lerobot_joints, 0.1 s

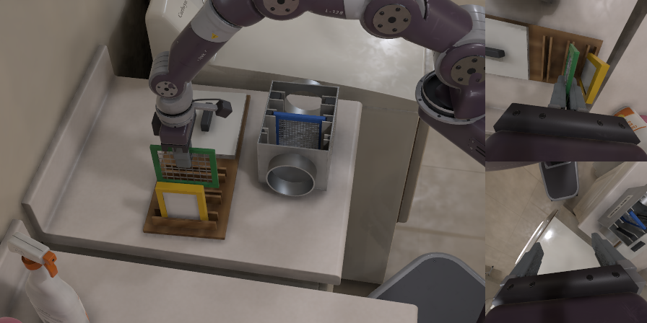R joints -42 4 17 119 0 40 42, 287 16 324, 0 0 -100, 0 100 0, 94. L joints 48 54 13 74 0 38 -3, 388 550 143, 0 0 -100, -71 71 0, 9. Torso joints 931. Base. Camera -406 953 1174, 53 -36 -77, -61 -79 -5
{"right_j1.pos": -42.0, "right_j2.pos": 4.3, "right_j3.pos": 17.1, "right_j4.pos": 118.6, "right_j5.pos": 0.0, "right_j6.pos": 40.1, "right_j7.pos": 41.9, "right_grip.pos": 100, "left_j1.pos": 47.8, "left_j2.pos": 54.5, "left_j3.pos": 13.4, "left_j4.pos": 73.9, "left_j5.pos": 0.4, "left_j6.pos": 38.0, "left_j7.pos": -3.2, "left_grip.pos": 10, "t1.pos": 931.0, "forward.pos": 0.0, "left.pos": 0.0, "turn_left.pos": 0.0}

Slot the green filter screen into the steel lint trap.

{"right_j1.pos": -42.0, "right_j2.pos": 4.3, "right_j3.pos": 17.1, "right_j4.pos": 118.6, "right_j5.pos": 0.0, "right_j6.pos": 40.1, "right_j7.pos": 41.9, "right_grip.pos": 100, "left_j1.pos": 47.8, "left_j2.pos": 48.7, "left_j3.pos": 11.8, "left_j4.pos": 76.1, "left_j5.pos": 0.4, "left_j6.pos": 43.7, "left_j7.pos": -3.1, "left_grip.pos": 0, "t1.pos": 931.0, "forward.pos": 0.1, "left.pos": 0.1, "turn_left.pos": 0.0}
